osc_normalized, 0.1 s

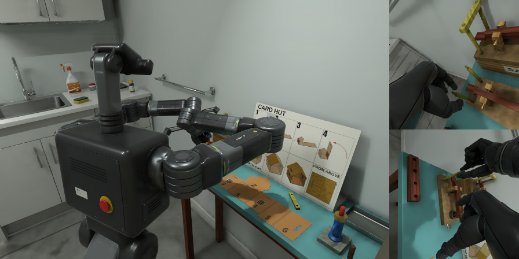R 458 -56 113, 16 -31 -94, 90 44 1, 70, tips 15 -11 123, 15 104 124, 6 44 74, -10 40 66, -21 39 60. L 598 42 106, 5 2 -100, -88 -47 -5, 11, tips 15 -29 124, 15 -65 125, 7 -44 74, -10 -40 66, -21 -39 59. Base. Camera -357 -504 623, 78 47 -41, 50 -87 -5

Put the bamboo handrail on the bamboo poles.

[-0.011, -0.124, -0.022, 0.000, 0.000, 0.000, -0.44, 0.000, 0.000, 0.000, 0.000, 0.000, 0.000, 0.000, 0.000, 0.000, 0.000, 0.000, 0.000, 0.000, 0.000, 0.000, -0.002, 0.024, 0.045, 0.009, -0.004, -0.045, 0.79, 0.000, 0.000, 0.000, 0.000, 0.000, 0.000, 0.000, 0.000, 0.000, 0.000, 0.000, 0.000, 0.000, 0.000, 0.000, 0.000, 0.000, 0.000]
